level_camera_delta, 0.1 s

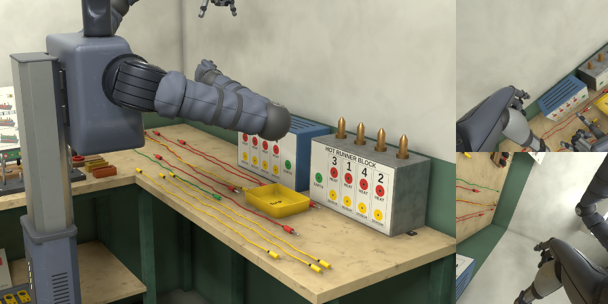R -33 338 1907, 51 16 85, -82 -19 53, 72, tips 15 -12 123, 15 106 124, 6 44 74, -10 40 66, -21 39 60. L -31 136 1944, 0 100 0, -87 0 -49, 72, tips 15 12 123, 15 -106 124, 6 -44 74, -10 -40 66, -21 -39 60. Base. Camera 1542, 0 29 96, 100 0 0

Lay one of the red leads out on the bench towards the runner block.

R508538499485521519499t500500500i500500500m500500500r500500500l500500500 L500500500500500500499t500500500i500500500m500500500r500500500l500500500 B500500500
